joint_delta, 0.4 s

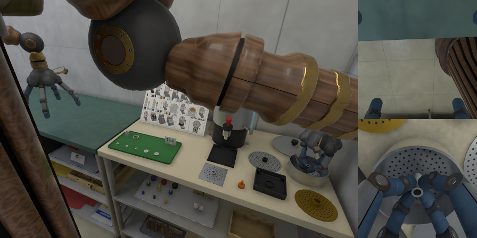R joints 84 78 -101 85 79 -78 -21, 577 -685 48, 0 0 -100, 91 42 0, 11, tips 0 -16 179, 15 0 178, 0 15 179, -15 0 179. L joints 102 108 -107 142 -93 65 -9, 354 473 189, 1 0 -100, 68 -74 0, 195, tips 0 110 179, 110 0 179, 0 -110 179, -110 0 179. Torso joints 364. Base. Camera -147 -403 548, 82 34 -46, 39 -92 2

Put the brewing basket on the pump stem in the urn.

R503523531528521467515489t500511495i485501491m500485491r516500490 B500500500
